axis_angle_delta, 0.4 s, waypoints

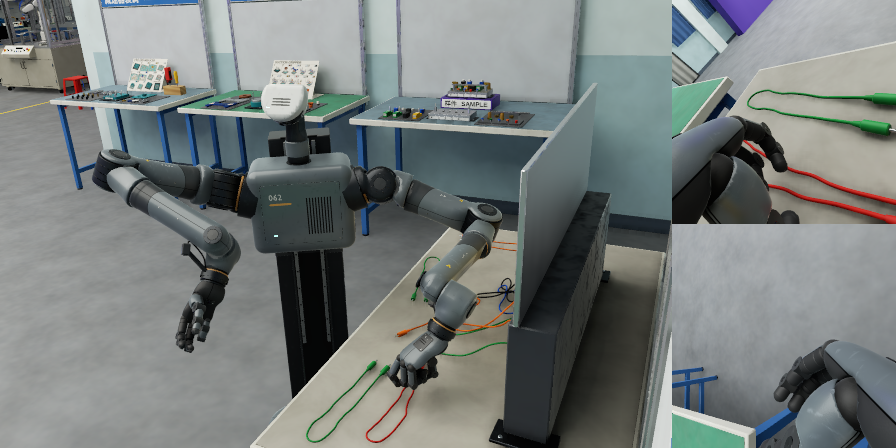R 543 -241 203, 97 4 -23, -17 -55 -82, 37, tips 17 20 124, 26 73 124, 6 74 125, -13 40 67. L 537 244 31, 0 0 -100, -40 92 1, 23, tips 17 -19 108, 26 -73 109, 6 -44 75, -13 -41 67. Base. Camera 1688 89 921, -92 0 -39, 3 100 -6

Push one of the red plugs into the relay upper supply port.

right position: 0.0 0.0 0.0; gripper: 3.6; thumb: 0.0 0.0 0.0; index: 0.0 0.0 0.0; middle: 0.0 0.0 0.0; ring: 0.0 0.1 0.1
left position: -1.7 0.2 -2.0; rotation: -0.02 -0.91 -0.42 0.1; gripper: 1.6; thumb: 0.0 -0.3 0.0; index: -0.1 0.9 0.0; middle: 0.0 0.0 0.0; ring: 0.0 0.1 0.0
base: 0.0 0.0 0.0
